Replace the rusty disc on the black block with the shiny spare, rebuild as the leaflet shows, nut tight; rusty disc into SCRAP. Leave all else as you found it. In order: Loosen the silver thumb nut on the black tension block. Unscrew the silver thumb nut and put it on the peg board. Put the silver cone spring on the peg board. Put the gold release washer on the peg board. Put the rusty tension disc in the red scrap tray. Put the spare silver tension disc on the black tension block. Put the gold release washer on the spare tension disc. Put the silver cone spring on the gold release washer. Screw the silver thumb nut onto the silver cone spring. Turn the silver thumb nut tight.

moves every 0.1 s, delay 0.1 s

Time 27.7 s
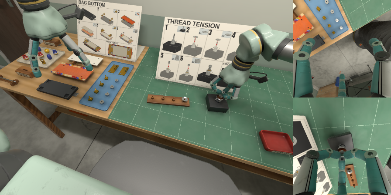C551 R578610349500600500428500430010t500487632i511506632m488506632e611542287 L435563342500600500595500468142t500582647i571459647m429459647e378529308

R500498498500428500500
R500498498500429500500
R500498498500429500500
R500498498500429500500
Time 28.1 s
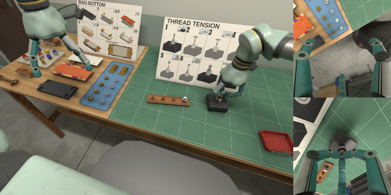C551 R578610349500600500500500400010t500487632i511506632m488506632e610539287 L435563342500600500595500468142t500582647i571459647m429459647e378529308

R500498498500429500500
R500498497500429500500
R501498497500429500500
R501498498500428501500
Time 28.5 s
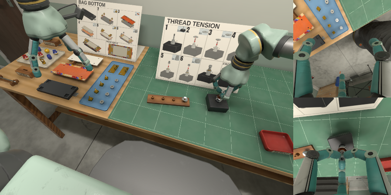C551 R578610349501600500571499429010t500487632i512506632m488506632e610536287 L435563342500600500595500468142t500582647i571459647m429459647e378529308

R501498498500428501500
R501498498500429501500
R501498498501429500500
R501498498501429500500m506497496
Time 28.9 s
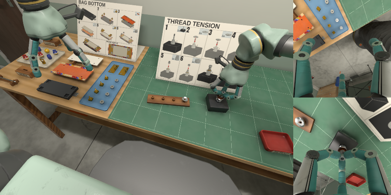C551 R578610349500600500600500502010t500487632i512506632m488506632e609534287 L436563342500600500595500468142t500582647i571459647m429459647e379528308

R501498498500428500500
R501498498500430500500
R501498498500440500500
R501498498500452500500
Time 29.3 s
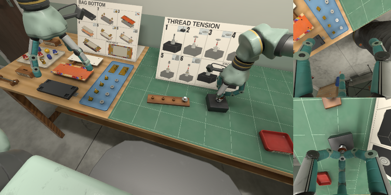C551 R578610349500600500569500572010t500487632i512506632m488506632e609533287 L436563342500600500595500468142t500582647i571459647m429459647e379529308

R501498499500470500500
hold
Rt500504498m505497497
Rt500503499i495497497m504498498
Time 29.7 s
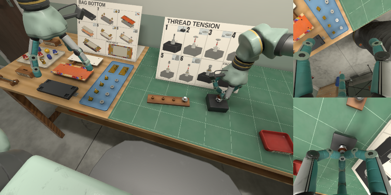C551 R578610349500600500533500594010t500487632i512506632m488506632e608532287 L436563342500600500595500468142t500582647i571459647m429459647e379529308

Rt500503498
hold
R501499498500506500500t500502499i497499499m502499499
R501499498500516500500t500501500i499500500m501500500
R501499498500532500500t500499500i501501500m499501500
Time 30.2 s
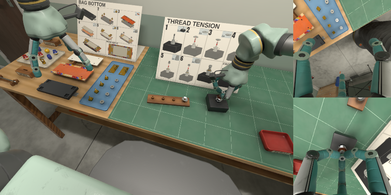C551 R578610349500600500533500594011t500487633i512506633m488506633e608532287 L436563342500600500595500468142t500582647i571459647m429459647e379529308

R501499498500549500500t500497500i502502500m497501500
R501499498500562500500t500496499i503502499m496501499
R500499499501568500500
R500499499501570500500t500498500
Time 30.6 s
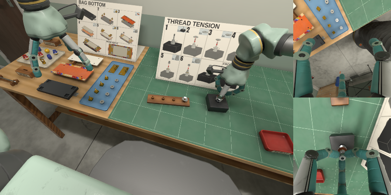C551 R579610349500600500571500570017t500484633i515508633m486508633e609533287 L436563342500600500595500468142t500582647i571459647m429459647e379529308

R500499498500571500500
R500499498500571500500i500501500m500501500
R500499498500572500500
R500499499500571500500
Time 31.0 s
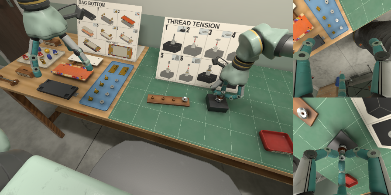C551 R578610349500600500600500500020t500482633i516508632m484508632e609534287 L436563342500600500595500468142t500582647i571459647m429459647e379529308

R501499499500571500500
R501498499501571500500e502512501
R501499498500572500500
R500499498500572500500
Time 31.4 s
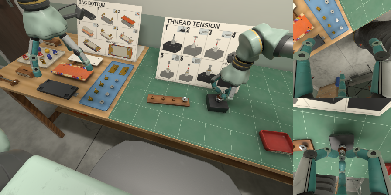C551 R578610349500600500570500429020t500482633i516509632m484509632e610536287 L436563342500600500595500468142t500582647i571459647m429459647e379528308

R500499498500572500500
R500499499500571500500
R500498499500571500500
R501499499500571500500
